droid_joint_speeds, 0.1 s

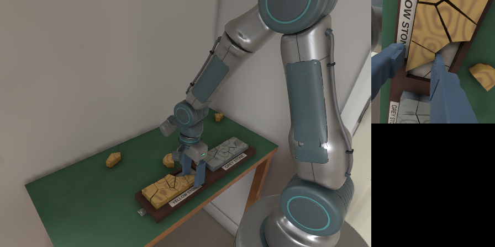R joints 8 16 136 -1 28 99, 391 -56 36, -1 -1 -100, 96 -27 0, 45. Torso joints 74. Base. Camera 98 477 643, 42 -72 -55, -84 -53 5

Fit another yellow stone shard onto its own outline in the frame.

[-0.02, -0.11, -0.05, 0.01, 0.16, 0.01, 0.50, 0.000, 0.000, 0.000, 0.00]
